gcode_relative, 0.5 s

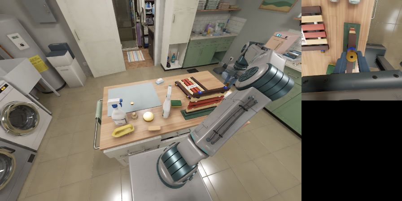R 400 -514 289, 0 -1 -100, -98 -19 1, 25. Base. Head -14 48. Camera 0 131 725, 65 -16 -74, -24 -97 0

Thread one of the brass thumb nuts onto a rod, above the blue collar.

G91 G1 X0.6 Y0.0 Z-5.7 A0.0 B0.0 C0.0 S14.8
